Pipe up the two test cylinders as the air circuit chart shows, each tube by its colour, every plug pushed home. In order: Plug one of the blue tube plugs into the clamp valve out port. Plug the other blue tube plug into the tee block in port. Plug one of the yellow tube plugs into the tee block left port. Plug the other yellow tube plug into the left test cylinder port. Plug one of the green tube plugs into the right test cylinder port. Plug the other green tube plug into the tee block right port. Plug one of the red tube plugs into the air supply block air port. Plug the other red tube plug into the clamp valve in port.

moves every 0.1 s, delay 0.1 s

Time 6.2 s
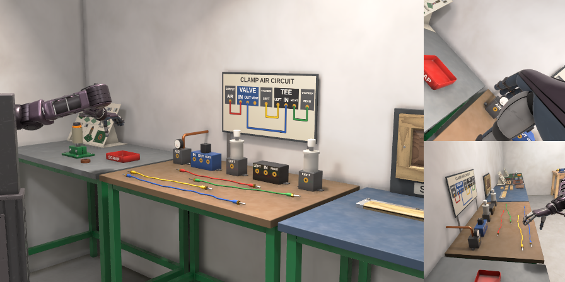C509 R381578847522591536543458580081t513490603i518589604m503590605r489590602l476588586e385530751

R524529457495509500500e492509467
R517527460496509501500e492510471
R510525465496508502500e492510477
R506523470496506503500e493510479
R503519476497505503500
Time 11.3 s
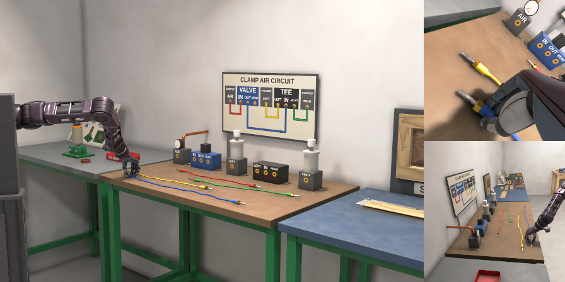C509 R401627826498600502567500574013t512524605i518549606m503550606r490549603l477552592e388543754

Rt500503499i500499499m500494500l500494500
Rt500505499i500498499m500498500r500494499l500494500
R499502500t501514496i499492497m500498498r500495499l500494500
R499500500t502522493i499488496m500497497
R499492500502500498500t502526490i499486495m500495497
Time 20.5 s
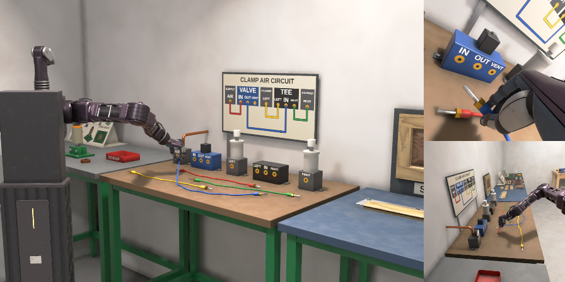C509 R458612848516598513596481523007t514527605i518548607m503544605r489541603l476541592e421550773

R508500505500520512500e509498522
R508501504500520512500e508491523
R508502504500520512500e508488525
R508503505500521512500e507491524
R509504505500521512500e506492525
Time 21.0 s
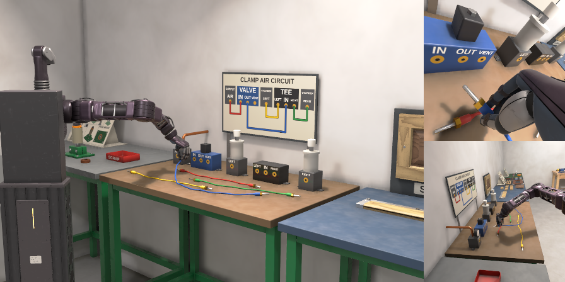C509 R462612851497599511599505486007t514527605i518548607m503544605r489541603l476541592e426547785

R510506505500520512500e506495527
R510509505500518511500e505497527
R510509505501516510500e504498525
R508508504501513507500
R506506503500509505500
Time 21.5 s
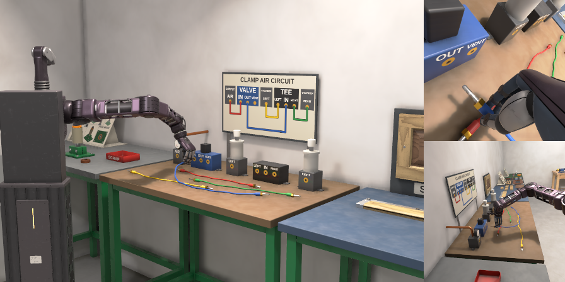C509 R467616853480597516584526452007t514527605i517548607m503544605r489542603l476541592e429544799

R503503502500505503500
hold
hold
hold
hold
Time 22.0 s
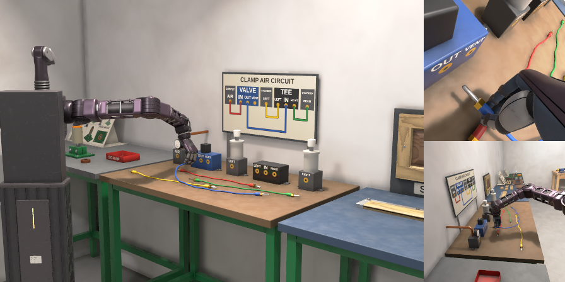C509 R469618854476595518578530445007t514527605i518548607m503544605r489542603l476541592e429546802

R499500500
R499500499
hold
hold
hold
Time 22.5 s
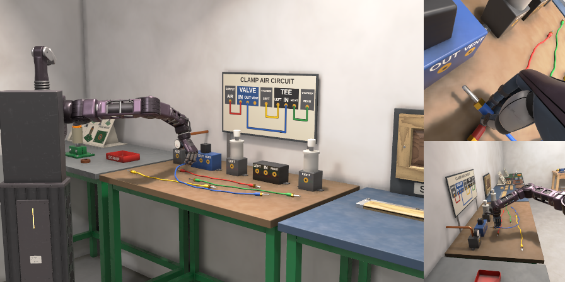C509 R469618854476595518578530446007t514527605i518548607m503544605r489542603l476541592e429546802

hold
hold
hold
hold
hold
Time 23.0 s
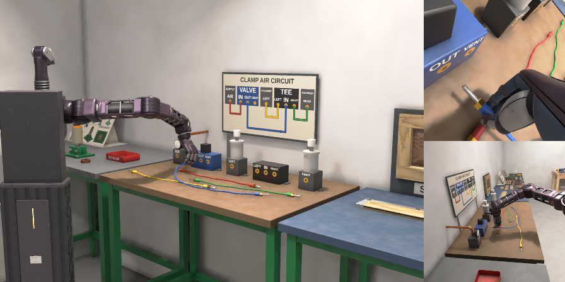C509 R469618854476595518578530445007t514527605i518548607m503544605r489542603l476541592e429546802

hold
hold
hold
hold
hold
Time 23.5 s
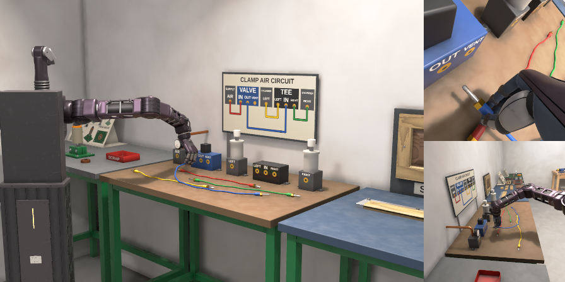C509 R469618854476595518578530445007t514527605i518548607m503544605r489542603l476541592e429546802

hold
hold
hold
hold
hold
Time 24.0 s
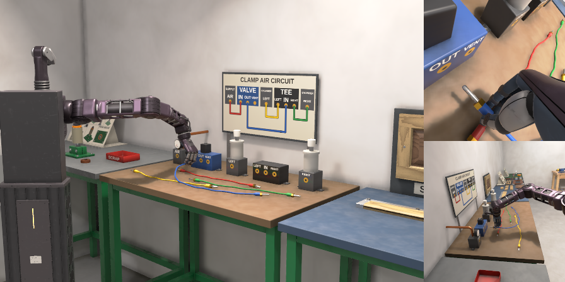C509 R469618854476595518578530445007t514527605i518548607m503544605r489542603l476541592e429546802

hold
hold
hold
hold
hold
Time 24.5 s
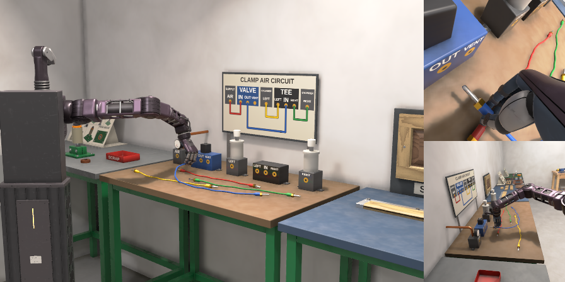C509 R469618854476595518578530445007t514527605i518548607m503544605r489542603l476541592e429546802

hold
hold
hold
hold
hold
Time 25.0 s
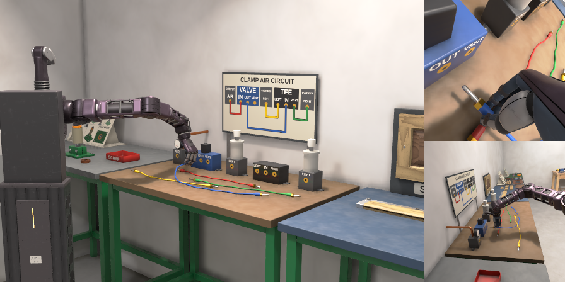C509 R469618854476595518578530445007t514527605i518548607m503544605r489542603l476541592e429546802

hold
R504499506
R509499512499500500500
R510500514
R509500513
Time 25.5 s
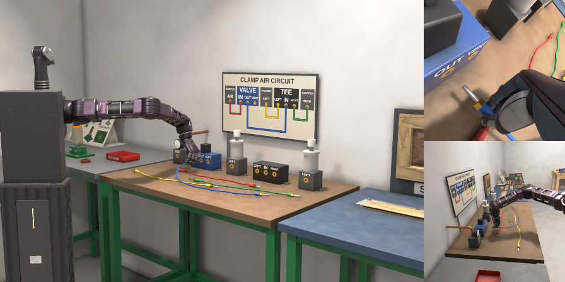C509 R471618856476596518578530445007t514527605i518548607m503544605r489542603l476541592e430547805

R507499510500499499500
R505499507
R505499506
R505499506
R504499507
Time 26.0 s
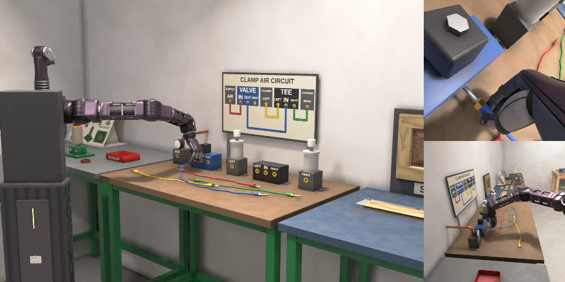C509 R476618861476596517579529446007t514527605i518548607m503544605r489542603l476541592e430550811

R504499507
R503499507
R503500507
R504500507
hold
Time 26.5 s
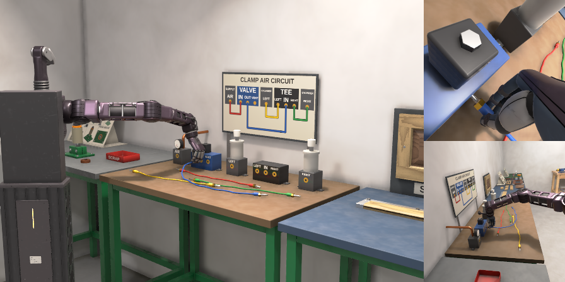C509 R478618864476596517579529446007t513527605i517548607m503545605r489542603l476541592e429552816

hold
hold
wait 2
R500499502t502522492i499486495m501496498r500498499l500501500
R499499501501501499500t501512496i500495497m500502499r500505500l499506500
R499500500505503496500t500500499i501504499m500509500r500512499l499513501
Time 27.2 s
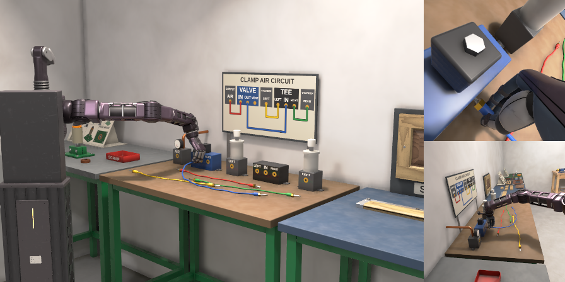C509 R478618864476596517579529446007t513527605i517548607m503545605r489542603l476541592e429552816

R498500499509505493500t500496499i501507499m500510500l500515500
R497499498512506491500i500506499m500509500r501509499l501509500
R496499497512507490500t500496499m500504500l501505499
R495499498512507491500t500499500i500501500m500501500r500503500
R496500498512507491500
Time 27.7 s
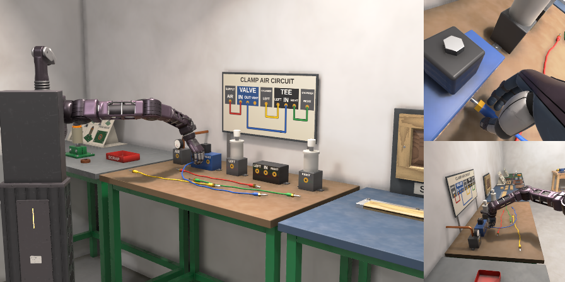C509 R478618864491594534578528443020t513523604i517556605m503556605r490555602l476556592e430548807

R496500499512506491500
R496500499512506491500
R496500499512507491500
R496501499512507491500
R497501499512507491500
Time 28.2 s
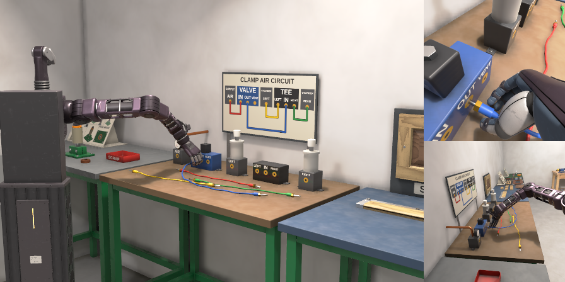C509 R477618864511584554575528440020t513523604i518556605m503556605r489556602l477557592e429544800

R497501500512506492500
R497500500508504495500
hold
hold
hold
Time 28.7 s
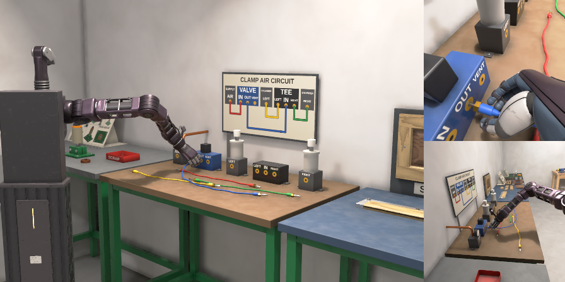C509 R477618864525572565573529439020t513523604i518556605m503556605r489556602l477557592e429544797

Rt500505500i500495500m500495500r500495500l500495500
R498500499
Rt500505500i500494500m500495500r500495500l500495500
R498499500t500504500i500500499m500495500r500495500l500495500
Rt500504500m500495500r500495500l500495500
Rt500499500m500495500r500495500l501495500
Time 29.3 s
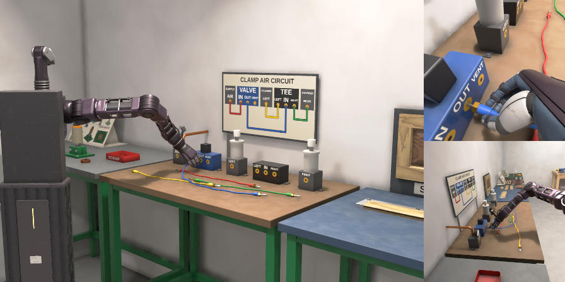C509 R477618864525572564573529439010t513528605i518552606m503550605r489550602l476551592e429544797

Rt501510496i500492498m500498498
Rt504532483i499481493m501492495
Rt507543469i499474488m501488492
R498500501t506537476i498478490m501489494
R499500502t505534478r500499500
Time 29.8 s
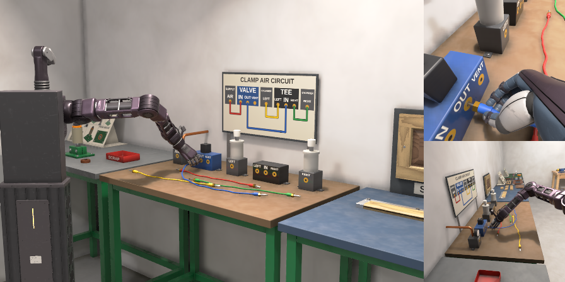C509 R476618864525572565573529439004t514533603i518551605m503549605r489545602l477546592e429544797

R500500503i498476489
R502500507t506538473i496474487m500486493r500498500l500499500
R503500511t507541467i496471485m500484492
R504500512t508543462i497469483m502483491
R505502513i497469483m502481490l500499500
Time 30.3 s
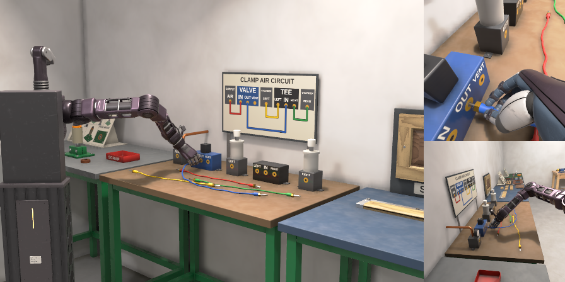C509 R477617864526572564573529438002t514536602i519551605m503550606r489543602l477546592e429544798

R506502513t506540464
R505503512i498469482m504480489r500498500l500498500
hold
R502504510
R504504512
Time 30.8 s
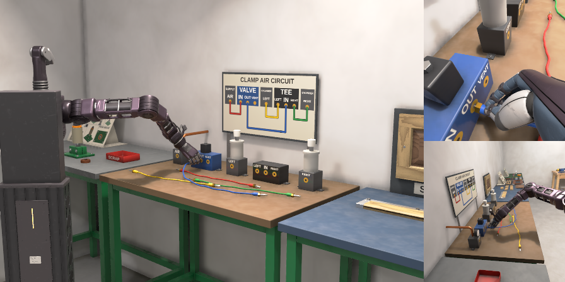C509 R478617866526572564573529438000t516539601i518550605m502550606r489543603l476544592e429545800

R506504514
R508504513
R508504512
R508504512
hold
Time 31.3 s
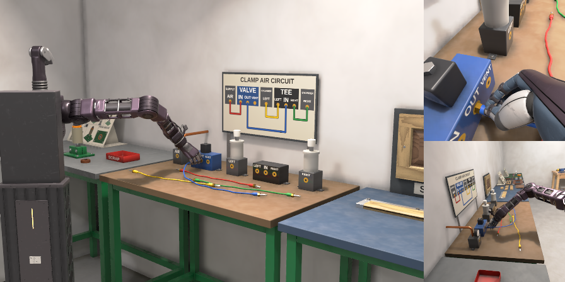C509 R479617866526573564573529438000t516539601i518549605m502550606r489543603l476544592e429546801

Rt506540463i498469481m503479489r501498499l501499500
hold
Rt506540465i498469482m503481490
R504505508t504532477i499478488m503485492r500503500l500503500
R501505504t499508496i500495497m502497497r500511500l499511500
R500505502t497483503i500508500m503508499r500514500l501513500
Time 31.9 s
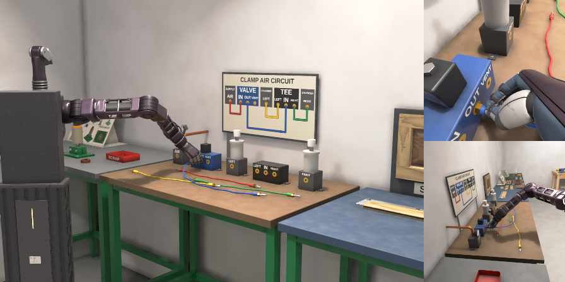C509 R479617866526572564573529438000t515539601i518549605m500550606r489544603l476545592e429546801

R499504501t497479503i500510500m503509499l501512500
R498503501t496478503i500512501m502509500r500508499l501508500
R497498498t498488501i500506500m501504500l500505499
R495490492t499498500i500501500m500501500
R493484487t500502500m500499500r500501500e497494483
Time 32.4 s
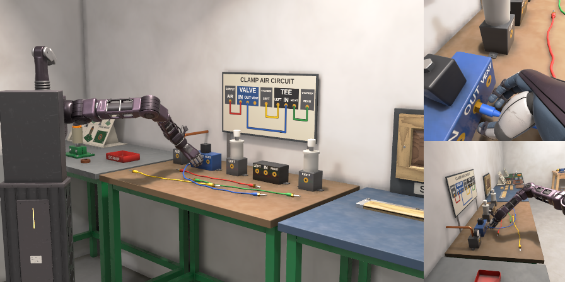C509 R479618866525572564573529439032t512516605i518561605m504560605r489559602l477561592e429545800

R491478482t500503500i500498500
R490475478i500499500
R490473477
R490475478
R492480483
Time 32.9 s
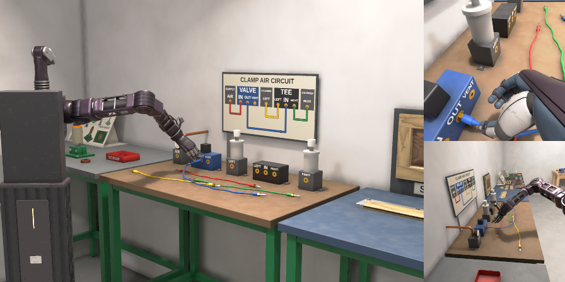C509 R474605855525572564573529438027t512519605i518559605m503559605r489560602l477561591e425538786

R494485488
R496492494
hold
hold
hold
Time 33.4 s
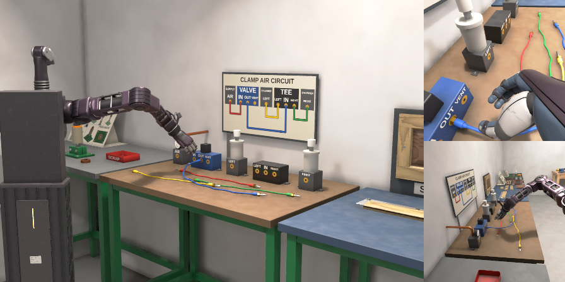C509 R472600850525572564573529439027t512519605i518559605m503559605r489560602l477561591e422534779

hold
hold
hold
R499500502
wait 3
Rt500499500i500502500
Rt500493501i500509502m500505501r501495498l501499500
Rt500483501i501519502m500515502r501485489l503488497
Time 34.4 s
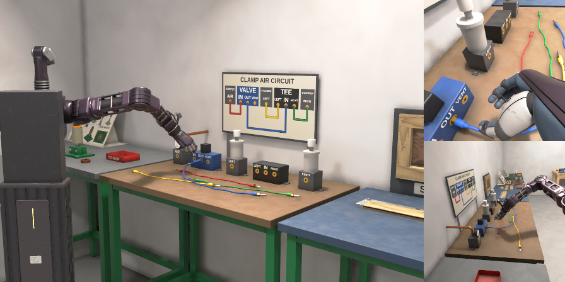C509 R473600851525572564573529439029t512519605i518561605m503559605r489560602l477561591e422534780

Rt500475499i502524499m501524501r502476472l505476485
Rt500478498i502519497m502524499r502480462l505473467
Ri501511497r501491469l502485465
Rr500499483l500497477
Rl500500493
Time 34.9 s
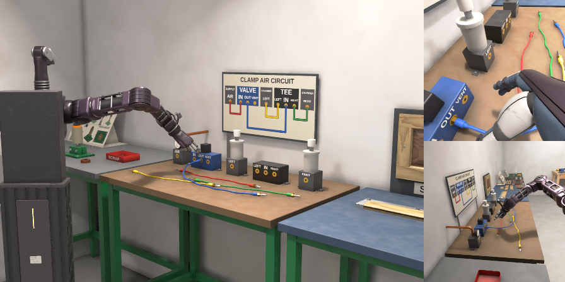C509 R473600851525572564573529439081t512491604i520588605m505588606r492533560l482532555e422534780

Rl501500498
R499500499498497499500t500515501i500488501m500488500r500500499l501501498
R499500496495492496500l500501498
R499501492492486493500t500513500i500490499m500489499
R499501489489482491500t500510499i500492499m500489499
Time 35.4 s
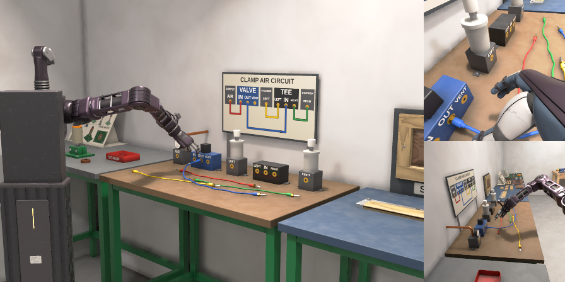C509 R473600849523574563579524444061t512503605i520576606m505579606r491534556l482533550e422534779

R499502487487478490500t500513500i500489500m500488500
R499502487486476490500t500508500i500487500m500488500
R499502487486475489500t500505500i500489500m500489500
R499502487486476488500t500503500i500495500m500495500
R498503487486476489500i500498500m500497500
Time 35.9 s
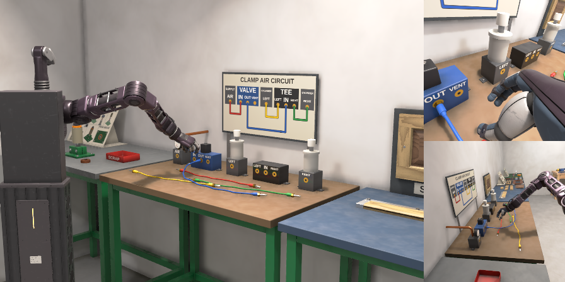C509 R472602842514585551598496480032t512516604i520560605m505561605r491534556l482533550e418529775

R498503487485476489500t500503500
R499503487485475489500t501512497i500493498m500493498r500500499l500500499
R498503487486475489500t500502500i500499500m500499500r501500500l501500500
R498504487486476489500t501514496i499493498m500493498r500500499l501500499
R498504487486476489500t500496501i500503501m500503501r500500501l501500500
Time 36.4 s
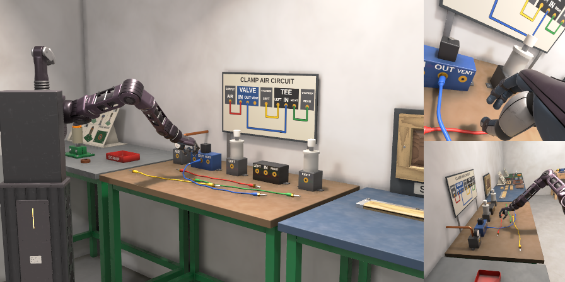C509 R472604834513594533593477528021t513523603i520557605m505557604r492534555l482533550e415526770

R498504488486476489500
R498504487486476489500
R497504487486476489500
R498504487486476489500
R498505488486476489500
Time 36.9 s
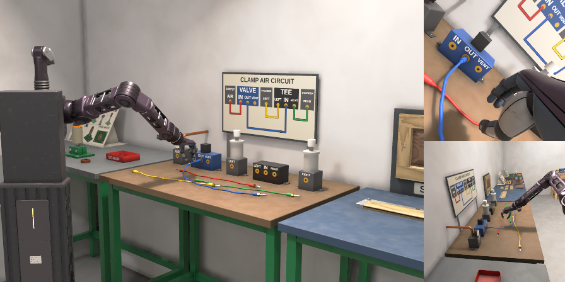C509 R472607826523596515564474572026t513520604i520559605m505559605r492533556l483533550e412529764

R498505489487478490500
R498504491489482492500
R497502493492486494500
R498501496495491496500
hold
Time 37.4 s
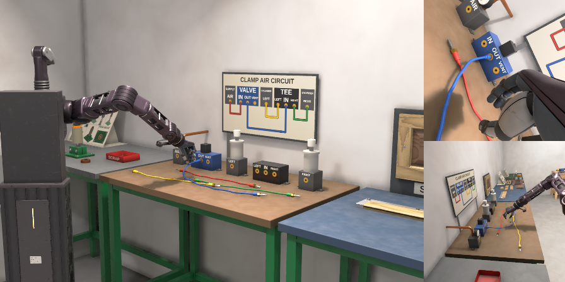C509 R471609820534594506532483593026t513520604i520559605m505559605r492533556l483533550e410532760

hold
R499499501500500500500
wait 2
B498499500
B493495500
B486489500
